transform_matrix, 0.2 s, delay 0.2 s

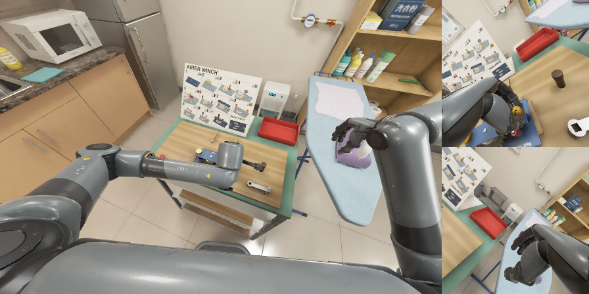R 460 -366 233, 1 1 -100, 99 -17 0, 38, tips 17 19 124, 26 74 125, 6 74 125, -13 40 67. L 462 -29 76, -1 2 -100, -99 13 1, 18, tips 17 -29 123, 25 -64 124, 6 -64 124, -13 -40 63. Camera 124 6 614, 61 5 -79, 8 -100 0
right matrix: 0.170 0.985 0.005 0.460 0.985 -0.170 0.011 -0.366 0.011 0.003 -1.000 0.233; gripper: 0.038; thumb: 0.017 0.019 0.124; index: 0.026 0.074 0.125; middle: 0.006 0.074 0.125; ring: -0.013 0.040 0.067
left matrix: -0.127 -0.992 -0.011 0.462 -0.992 0.127 0.015 -0.029 -0.014 0.013 -1.000 0.076; gripper: 0.018; thumb: 0.017 -0.029 0.123; index: 0.025 -0.064 0.124; middle: 0.006 -0.064 0.124; ring: -0.013 -0.040 0.063

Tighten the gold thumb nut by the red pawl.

right matrix: 0.171 0.985 0.004 0.461 0.985 -0.171 0.010 -0.366 0.010 0.003 -1.000 0.233; ring: -0.013 0.041 0.067
left matrix: -0.855 -0.519 -0.012 0.460 -0.519 0.855 0.016 -0.028 0.002 0.020 -1.000 0.076; gripper: 0.003; thumb: 0.018 -0.044 0.119; index: 0.025 -0.058 0.122; middle: 0.006 -0.057 0.121; ring: -0.013 -0.040 0.059
